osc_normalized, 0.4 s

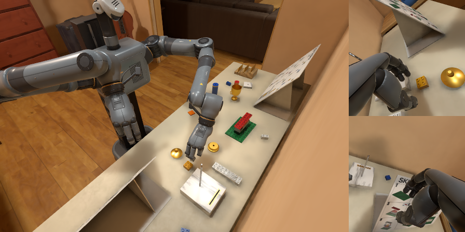R 514 -225 1066, 1 0 -100, 91 -40 1, 44, tips 17 17 123, 26 77 124, 6 77 125, -13 40 66. L 617 -32 855, 0 -2 -100, -26 96 -2, 47, tips 16 -15 123, 26 -79 124, 6 -78 124, -13 -40 66. Base. Camera 903 -375 1512, -54 46 -70, 69 72 -6

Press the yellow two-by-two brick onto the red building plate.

[0.000, 0.000, 0.000, 0.000, 0.000, 0.000, 0.08, 0.000, 0.000, 0.000, 0.000, 0.000, 0.000, 0.000, 0.000, 0.000, 0.000, 0.000, 0.000, -0.027, -0.212, -0.121, -0.009, 0.001, -0.288, 0.02, 0.000, 0.000, 0.000, 0.000, 0.000, 0.000, 0.000, 0.000, 0.000, 0.000, 0.000, 0.000, 0.000, 0.000, 0.000]
